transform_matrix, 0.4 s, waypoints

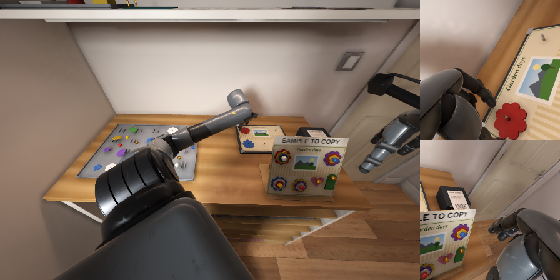R 506 13 300, 0 0 -100, 100 0 0, 96, tips 17 -13 122, 29 106 123, 6 107 125, -18 107 121. L 606 452 51, 0 3 -100, -94 -34 -1, 29, tips 17 -15 124, 26 -77 125, 6 -44 75, -13 -41 67. Base. Head 54 44. Camera 99 66 533, 42 58 -70, 81 -59 0
right matrix: 0.000 1.000 -0.001 0.506 1.000 0.000 0.000 0.013 0.000 -0.001 -1.000 0.300; gripper: 0.096; thumb: 0.017 -0.013 0.122; index: 0.029 0.106 0.123; middle: 0.006 0.107 0.125; ring: -0.018 0.107 0.121
left matrix: 0.338 -0.941 -0.003 0.606 -0.941 -0.338 0.030 0.452 -0.029 -0.007 -1.000 0.051; gripper: 0.029; thumb: 0.017 -0.015 0.124; index: 0.026 -0.077 0.125; middle: 0.006 -0.044 0.075; ring: -0.013 -0.041 0.067
base: 0.000 0.000 0.000
head: 0.940 0.776

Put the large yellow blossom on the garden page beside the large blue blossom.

right matrix: 0.000 1.000 0.000 0.505 1.000 0.000 -0.001 0.013 -0.001 0.000 -1.000 0.300
left matrix: 0.371 -0.929 -0.003 0.492 -0.929 -0.371 0.013 0.538 -0.014 -0.002 -1.000 0.062; gripper: 0.030
